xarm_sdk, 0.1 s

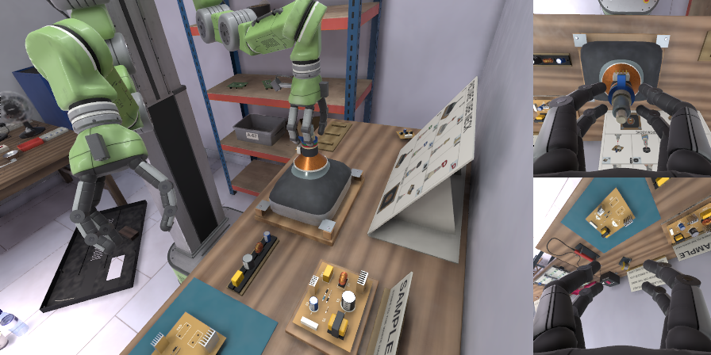R 485 -493 289, 43 -31 -85, 59 81 0, 60, tips 18 -38 147, 18 38 147, -18 38 147, -18 -38 147. L 547 -48 219, -1 1 -100, 2 100 1, 44, tips 18 30 146, 18 -30 146, -18 -30 147, -18 30 146. Base. Camera 813 -612 557, -48 65 -59, 85 51 -13
right.set_servo_cartesian([485.5, -492.5, 288.7, 179.9, 32.3, 143.8])
right.set_gripper_position(402)
right.move_thumb(18.4, -37.8, 147.1)
right.move_index(18.4, 37.8, 146.7)
right.move_middle(-18.4, 37.9, 146.7)
right.move_ring(-18.4, -37.9, 146.7)
left.set_servo_cartesian([547.1, -48.3, 219.3, 179.6, -0.3, 179.0])
left.set_gripper_position(300)
left.move_thumb(18.3, 30.4, 146.3)
left.move_index(18.4, -30.1, 146.4)
left.move_middle(-18.4, -30.0, 146.5)
left.move_ring(-18.4, 30.1, 146.4)
base.move(0.0, 0.0, 0.0)

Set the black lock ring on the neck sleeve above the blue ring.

right.set_servo_cartesian([485.7, -492.5, 288.6, 179.9, 32.3, 143.8])
right.set_gripper_position(400)
right.move_index(18.4, 37.5, 147.1)
right.move_middle(-18.4, 37.6, 146.6)
right.move_ring(-18.4, -37.6, 146.6)
left.set_servo_cartesian([547.4, -48.9, 232.5, 179.6, -0.4, 176.5])
left.set_gripper_position(379)
left.move_thumb(18.3, 37.9, 146.3)
left.move_index(18.4, -38.1, 146.4)
left.move_middle(-18.4, -38.0, 146.5)
left.move_ring(-18.4, 38.1, 146.4)
base.move(-0.1, 0.0, 0.0)
